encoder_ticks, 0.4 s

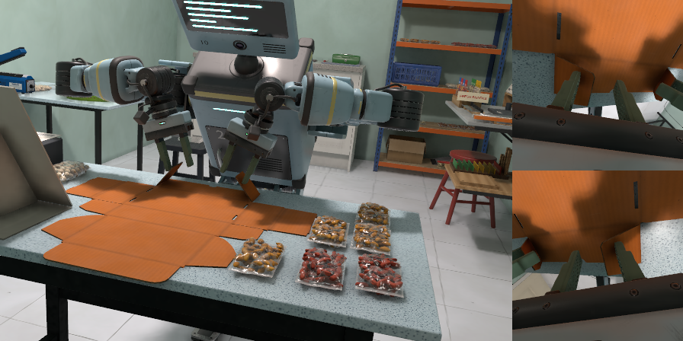R joints 137 36 -86 113 102 -77 77, 490 -65 63, 0 33 -94, 0 -94 -33, 49. L joints 141 39 -90 114 104 -74 74, 492 83 62, 0 -33 -95, 0 -95 33, 49. Torso joints 173. Base. Camera 1594 421 382, -93 -24 -26, -27 96 8
3604,2462,1074,3336,3206,1177,2923,49,3648,2494,1019,3344,3236,1208,2889,49,173,0,0,2048

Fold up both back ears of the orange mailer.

3654,2438,1053,3170,3224,1030,2789,64,3700,2466,991,3175,3256,1062,2756,64,174,0,0,2048
